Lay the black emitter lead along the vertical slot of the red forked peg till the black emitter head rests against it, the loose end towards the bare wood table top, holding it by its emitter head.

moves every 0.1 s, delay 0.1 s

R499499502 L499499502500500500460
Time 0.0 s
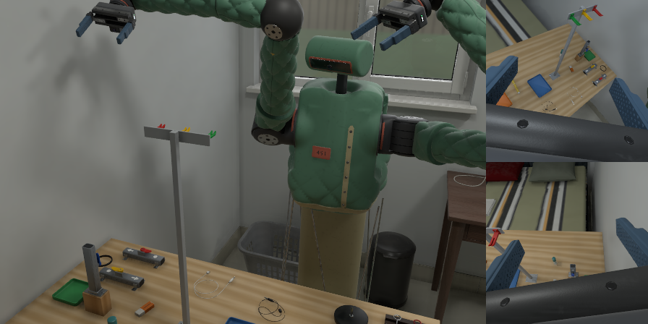C523 R397539566475547415403486521110e522524559 L569536523417550475466492594110e685598489

R500498505 L497501501500500500460
R502497510 L493504500500499500460
R504494519 L486511497500497499460
R506491528e507484520 L478518494500495499467
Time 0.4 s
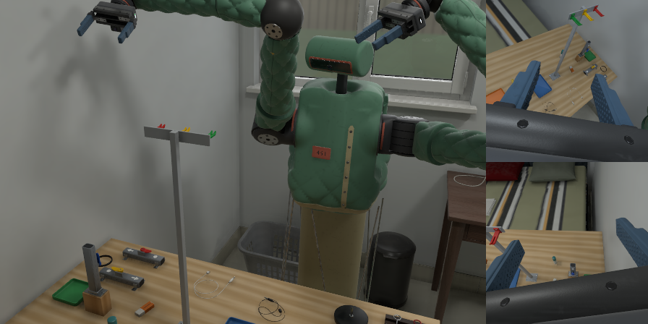C523 R397539568475547415403486521110e522524559 L568537523417550474466492594062e685598488

R508489535e511478528 L470526492500493499500
R509488538e508482524 L465533491499491499500
R509490536 L463538490499490498500
R507491530 L462541489500489498500
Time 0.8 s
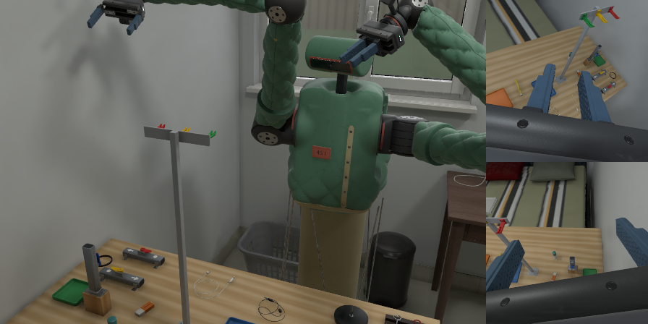C523 R401534582475546415403486521110e525515570 L556550519422552465455493589029e680600486

R505493523 L463544489501488498500
R503495516 L466545491500488499500
R502497510 L469546494500488498500
L472547497500488498500
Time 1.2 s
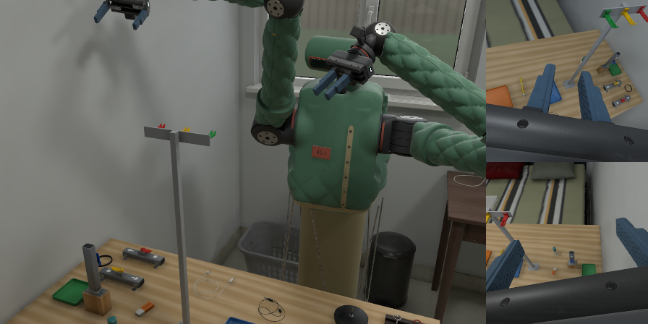C523 R403532589475547415403486521110e525512575 L542566514429554455443493582029e671602483

L474548498500487498500
L475549498500487498500
L477550499501486498500
L479551500501486498500
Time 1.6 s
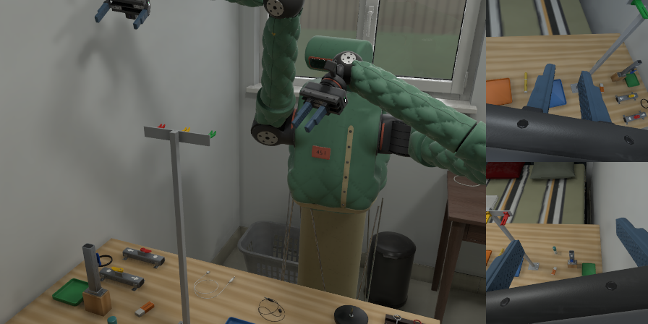C523 R403532591475547415403486521110e525512575 L530589512441556441427495568029e659605480

L481552502501487498500e477502497
R502498502 L482553503501486498500e479488500
L486552504501486499500e483476503
R502498503 L488553506501486499500e478472505
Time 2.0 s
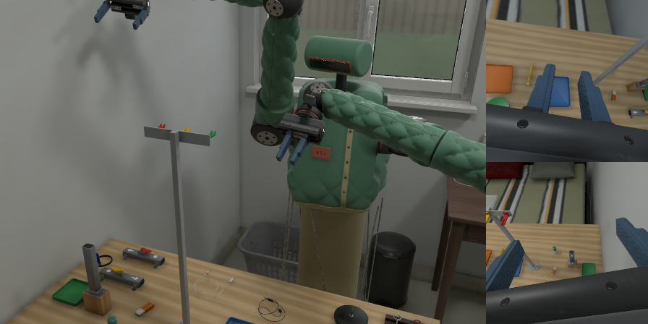C523 R403532590475547415403486521110e525512575 L521611512455558432415496553029e647605479

L490555506502486498500e474472506
L490555507502486498500e468468508
L492555507502487498500e465466511
L494554507502487499500e463474510
